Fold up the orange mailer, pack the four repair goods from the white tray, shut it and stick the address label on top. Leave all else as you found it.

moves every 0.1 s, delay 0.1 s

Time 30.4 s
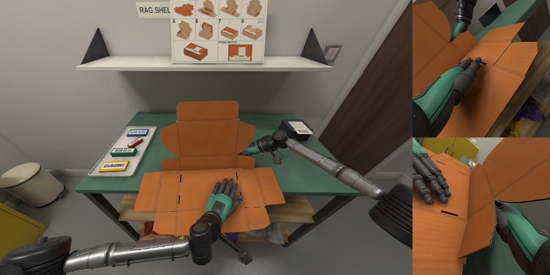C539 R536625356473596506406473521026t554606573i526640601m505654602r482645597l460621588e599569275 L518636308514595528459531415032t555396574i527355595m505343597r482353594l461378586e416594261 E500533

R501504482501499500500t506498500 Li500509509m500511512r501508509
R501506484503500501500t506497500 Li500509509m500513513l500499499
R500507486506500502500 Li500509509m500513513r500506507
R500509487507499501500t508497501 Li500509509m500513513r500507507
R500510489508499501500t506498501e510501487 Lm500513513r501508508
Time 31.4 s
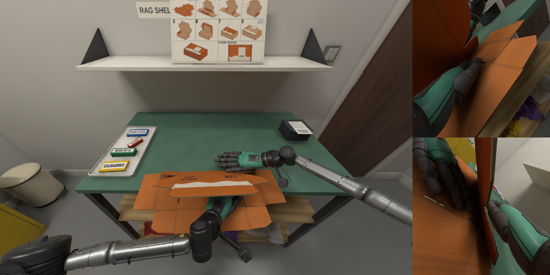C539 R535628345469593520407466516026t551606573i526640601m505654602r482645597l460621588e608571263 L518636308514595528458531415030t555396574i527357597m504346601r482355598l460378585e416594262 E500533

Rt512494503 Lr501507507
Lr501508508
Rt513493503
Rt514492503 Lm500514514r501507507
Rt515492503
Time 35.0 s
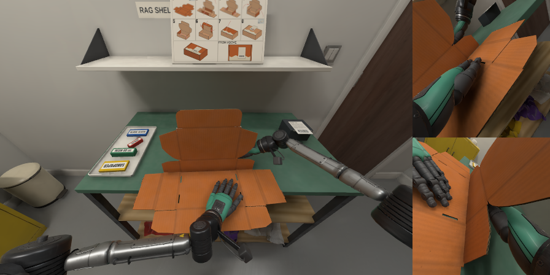C539 R536625357473596506407473523028t552605575i526641600m505654602r482645597l461621588e598570275 L518636308514595528458531415030t555396574i527357597m504346601r482355598l460378585e416594262 E500533

R501512516501504500500 Li500505505m501519517
R502513513500503500500 L498515498
R501510510500502500500t501500500 Li500504505
R500506505
Li499504505
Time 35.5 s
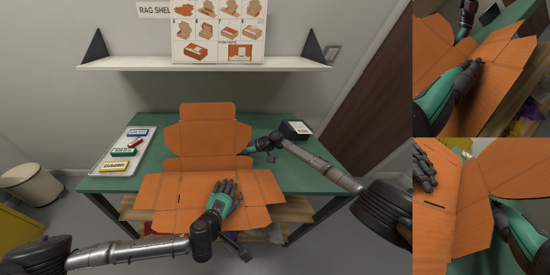C539 R536631364474596508408473529029t555604575i526641600m505654602r482645597l461621588e592572279 L518636308514595528458531415030t555396574i527357597m504346601r482355598l460378585e416594262 E500533

Li499504504
hold
hold
Lm501520518
R501502502
hold
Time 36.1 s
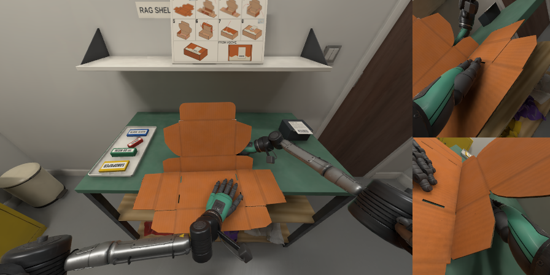C539 R537631365474596508408473529028t556604575i526641600m505654602r482645597l461621588e591572279 L518636308514595528458531415030t555396574i527357597m504346601r482355597l460378585e416594262 E500533

hold
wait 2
Re497506497 Li500504504m501521518
Re494513495
R500501501e491516494
Re490515495 Lm501521519
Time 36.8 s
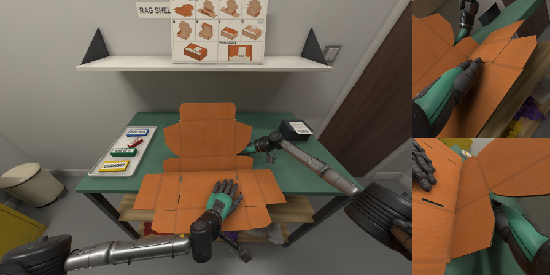C539 R537631365474596508408473529028t556604575i526641600m505654602r482645597l461621588e590575278 L518636308514595528458531415030t555396574i527357597m504346601r482355598l460378585e416594262 E500533

R500500502e488514495
Re487514495
R501501502e485513496 Lm501521518r502504505
Re484513496 Lm501520518
R502501502500501500500e484512497
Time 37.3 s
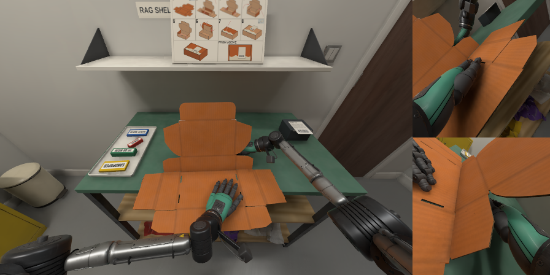C539 R537631365474596508408473529028t556604575i526641600m505654602r482645597l461621588e583582276 L518636308514595528458531415030t555396574i527357597m504346601r482355598l460378585e416594262 E500533

R518500505e494504499 Lm501521518r501503504
R538499508500501500500e505492504 Lm501520518r501505505
R550499509500502500500 Lr501506506
R552499509500502500500 Li499503504m500521518
R552498506500503499500 Lr501504504
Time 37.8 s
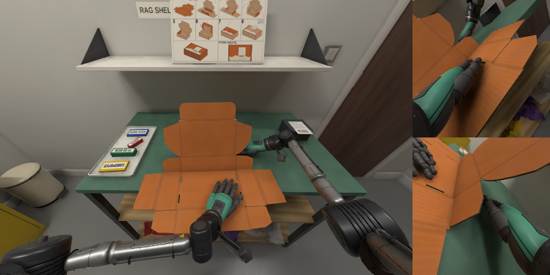C539 R550630367474596509409472531028t556604575i526641600m505654602r482645597l461621588e582582277 L518636308514595528458531415030t555396574i527357597m505346601r483355598l460378585e416594261 E500533

R551496502500504499500 Lr501504504
R553495496500505499500 Li499503503m501521518
R554493489500505500500 Li500502502
R548493478499504500500 Li500503502m501522518
R540494467499501501500 Li500503503
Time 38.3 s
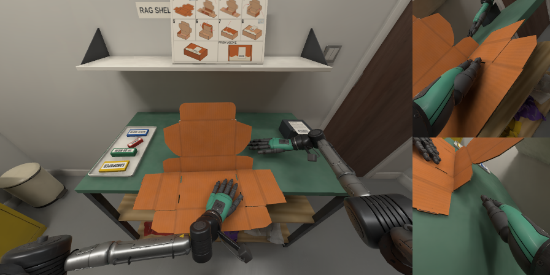C539 R579627365475596511412472538028t556604575i526641600m505654602r482645597l461621588e591576276 L518636308514595528458531415030t555396574i527357597m504346601r483355597l460378585e416594261 E500533

R527496456500498501500 L498511499494500503500
R514498449500495501500e528514450 L499506500498500501500
R506499445499492502500 L499500500499500500500i499503503m500522518
R502499443500491502500 L499494499500500500500i499501501m500521517r500502502
R498499443500493502500 L499487499499500500500i500498498r499498499
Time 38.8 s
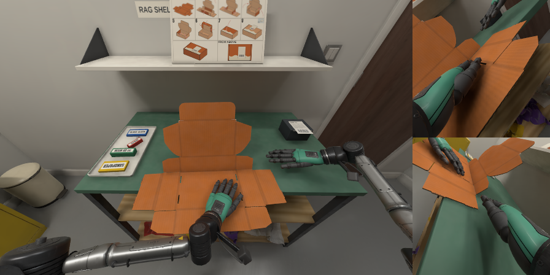C539 R592624340473596510410471533028t555604575i526641600m505654602r482645597l461621588e605583252 L518635308515594531459535416026t555396574i527359600m505352607r483359601l460378585e415594260 E500533

R494500443500494503500 L498481498i501497497m500515510r499497497
R487502445500496504500 L492473491494503503500m500505503r499497497e491488510
R480504447500498504500 L485467482491507505500i500499499m500489493r500500499e483482512
R475505448500500504500 L478465481490511507500m499482486r500501500e476476511
R473505449500501505500 L472467485490514507500m499485487r500501500e470470509
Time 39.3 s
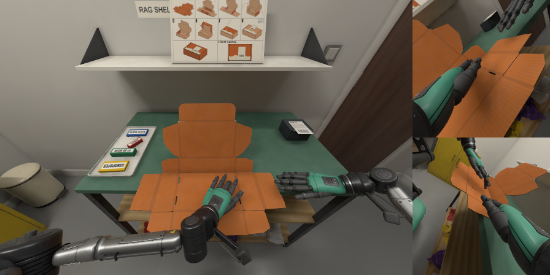C539 R586625310468594509409467524028t555604575i526641600m505654602r482645597l461621588e610585222 L515623304514596525454529416021t555396574i527357597m505365618r482357600l460377585e411589263 E500533

R473504450500501505500 L469474497492518507500m500490491r500497496e465462506
R473505451500501504500 L467482509495521507500m500494494
R472506452500501504500 L467485516497523506500
R470507453501501505500 L467486518497523505500
R466512459501501506500 L467486520497523504500
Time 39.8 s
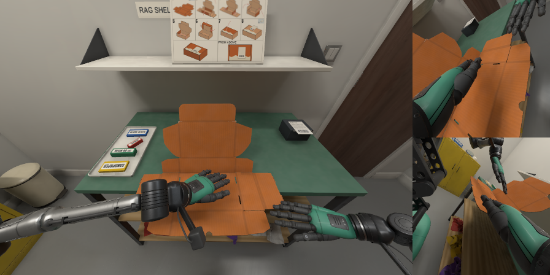C539 R571628283462592511412460525028t555604575i526641600m505654602r482645597l461621588e600585194 L498611304506599510425511435030t555396574i527357597m504347602r483359602l460377585e393570265 E500533

R461518467501502507500 L466487520497522504500
R457523477502503508500 L467488520498522504500
R455527486502503508500 L468488519498522504500
R454529490502503508500 L479491513498515503500
R455528491503503508500 L492496505499506501500
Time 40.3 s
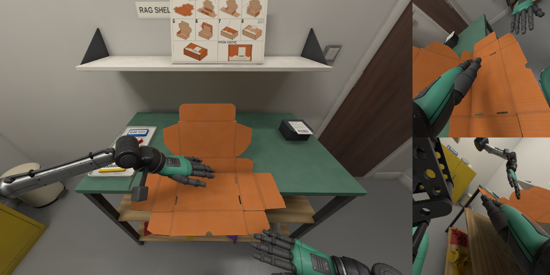C539 R549638267451586516419448527028t555604575i526641600m505654602r482645597l461621588e583586178 L480604314500600505404502472030t555396574i527357597m504347602r483359602l460377585e384555263 E500533

R469519493502502505500
hold
hold
R501500500
hold
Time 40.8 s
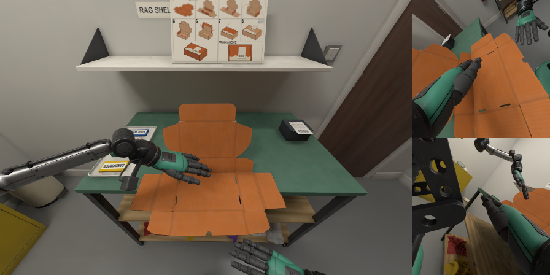C539 R536646264445581520424442528028t555604575i526641600m505654602r482645597l461621588e574588176 L478603315500600504403501477030t555396574i527357597m504347602r483359602l460377585e384555263 E500533

hold
R500499500
R500499499
hold
hold
Lr499496495
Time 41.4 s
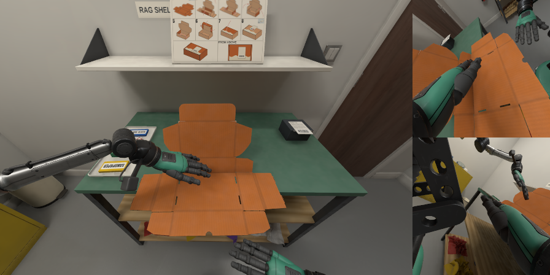C539 R536646264445581520424442528028t555604575i526641600m505654602r482645597l461621588e574588176 L478603315500600504403501477030t555396574i527357597m504347602r483358602l460377585e384555263 E500533

Lt507504503i499503504m500501502
Lt522526517i498509510m500510510r500501501l500500501
Lt517556535i496523520m500522517r502509508l503504505
Lt488581545i496531522m500537519r504524517l507511512
Lt443588532i497523514m500534512r504527515l509513512
L500500500t445561514i498515507m500522505l508513510
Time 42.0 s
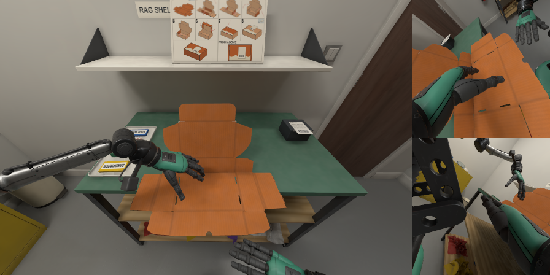C539 R536646264445581520424442528028t555604575i526641600m505654602r482645597l461621588e574588176 L478603315500600504403501477069t565465618i522384620m504378623r486376616l466384594e384555263 E500533

Lt468530501
Lt490512497m500503501r501506501l502503502
Lt494505498
hold
L501502502
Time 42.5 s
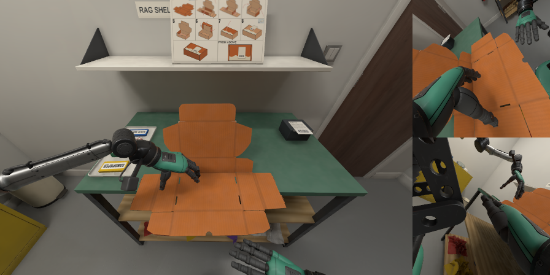C539 R536646264445581520424442528028t555604575i526641600m505654602r482645597l461621588e574588176 L478603315500600504403501477096t517512623i521394624m504393626r488393621l472398603e384555263 E500533

L506513513500502500500
L511525524500503500500
L511529525
L508527520
R500499500 L505523515501501500500
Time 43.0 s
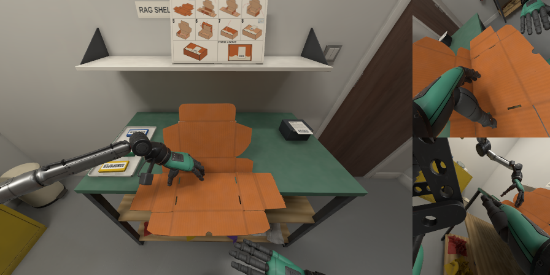C539 R536646264445581520424442528028t555604575i526641600m505654602r482645597l461621588e574588176 L482613324500600503402500480096t515512623i521394624m504393626r488393621l473398603e390560269 E500533

L503518512
L501510511
L500504511e505499506
L501500510
L500499509
